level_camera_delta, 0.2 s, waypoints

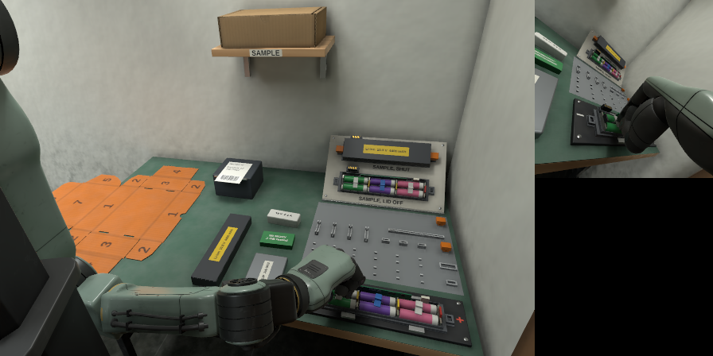R 104 529 453, 42 87 25, 60 -48 64, 0, tips 27 52 97, 23 61 150, 8 53 90, -14 48 80. Base. Camera 578, -3 51 86, 100 6 0

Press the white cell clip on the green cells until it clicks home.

R501517501499500502500t500500500i501496499m500500500r500500500
